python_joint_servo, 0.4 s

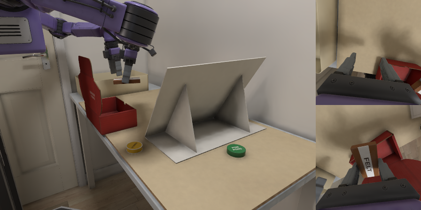R joints 67 27 101 99 48 113 58, 415 -28 946, -24 10 -97, -42 -91 1, 54. L joints 67 53 100 117 36 104 31, 451 181 942, 9 1 -100, 2 -100 -1, 70. Torso joints 827. Base. Camera 84 -839 1112, 49 81 -31, 85 -52 -2
right.servo_j([1.163, 0.476, 1.763, 1.733, 0.829, 1.967, 1.012])
right.gripper.move(0.054)
left.servo_j([1.161, 0.933, 1.747, 2.037, 0.634, 1.819, 0.534])
left.gripper.move(0.070)
torso.move(0.827)
base.move(0.000, 0.000, 0.000)

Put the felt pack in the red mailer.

right.servo_j([1.097, 0.281, 1.591, 1.712, 0.757, 1.894, 0.842])
right.gripper.move(0.051)
base.move(0.000, 0.000, 0.001)
